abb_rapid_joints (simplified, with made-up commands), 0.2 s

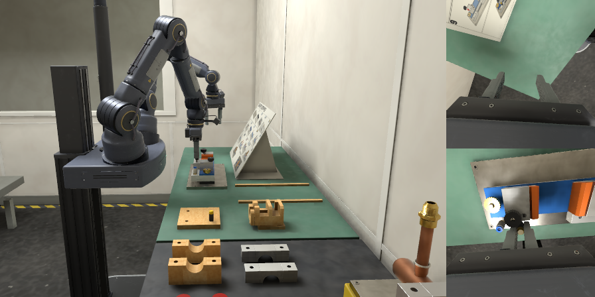R joints -48 48 -3 114 -21 34 65, 306 58 77, 0 0 -100, -1 -100 0, 12. L joints 72 24 61 108 -47 63 -59, 382 387 161, 1 0 -100, -93 -38 0, 60. Torso joints 582. Base. Camera 358 -1364 449, 4 97 -24, 100 -4 0
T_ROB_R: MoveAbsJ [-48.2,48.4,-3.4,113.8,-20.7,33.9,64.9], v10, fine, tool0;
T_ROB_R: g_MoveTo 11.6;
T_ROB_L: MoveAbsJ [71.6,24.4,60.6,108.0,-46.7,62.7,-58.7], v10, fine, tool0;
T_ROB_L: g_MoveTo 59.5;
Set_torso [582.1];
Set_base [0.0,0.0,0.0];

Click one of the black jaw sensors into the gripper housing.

T_ROB_R: MoveAbsJ [-48.2,49.1,-3.6,113.9,-20.9,33.0,65.0], v30, fine, tool0;
T_ROB_R: g_MoveTo 0.0;
